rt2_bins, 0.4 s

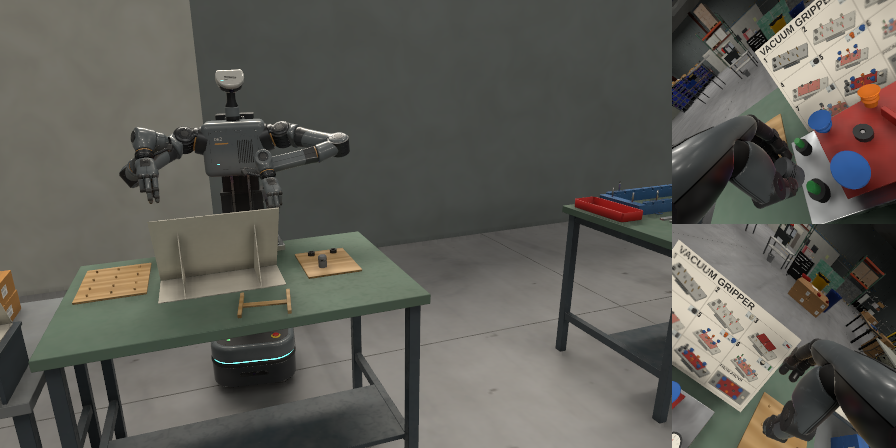R 651 -253 302, 1 0 -100, 99 17 1, 61, tips 17 8 124, 27 85 125, 6 85 125, -13 40 67. L 468 147 169, 1 0 -100, -95 -31 -1, 24, tips 16 -27 123, 25 -67 124, 6 -68 124, -14 -43 56. Base. Camera 2417 167 692, -95 12 -29, 13 99 -4

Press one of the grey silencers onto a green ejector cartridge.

0 128 128 128 128 128 128 94 128 128 128 128 128 128 128 128 128 128 128 128 122 121 118 128 129 134 231 128 133 130 129 126 129 128 127 130 128 128 128 128 128 128
